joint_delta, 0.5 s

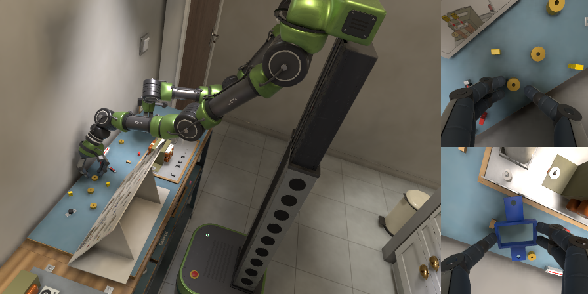R joints -23 19 71 -40 -86 -94, 579 -90 108, 1 0 -100, -48 88 0, 57, tips 0 -34 145, 12 40 146, -12 40 146. L joints -5 30 44 -42 -62 -111, 646 245 59, -10 9 -99, 64 77 0, 28, tips 0 23 145, 12 -22 147, -12 -22 147. Torso joints 832. Base. Camera 135 1051 1021, 6 -78 -62, -95 -24 21

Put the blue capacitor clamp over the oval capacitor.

R500353761500247625485t500508499i500493500m500493500 L500502495499502502500t500500500i500500500m500500500 B500500500
